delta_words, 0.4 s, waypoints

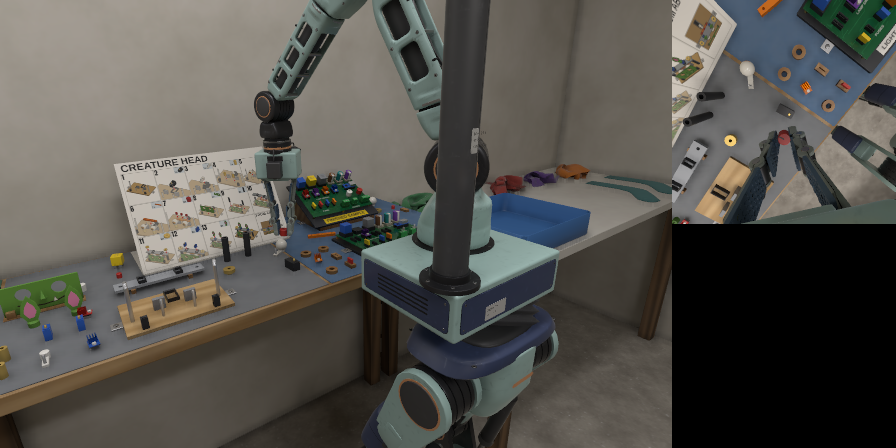R -137 324 933, 0 100 0, 99 0 -11, 19. Base. Camera 448, -1 33 94, 100 3 0

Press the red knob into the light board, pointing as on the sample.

R right 90 up 32 away 80 cw 1 close 19 B500500500
